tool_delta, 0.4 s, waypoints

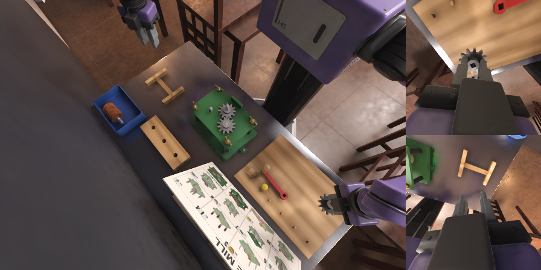R -201 474 506, 0 100 -1, -94 1 35, 28. L 340 630 10, 0 100 0, -8 0 100, 25. Base. Camera 736, -6 93 35, 100 6 0

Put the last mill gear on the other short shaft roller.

R500500500 L536536405500500500475 B500500500
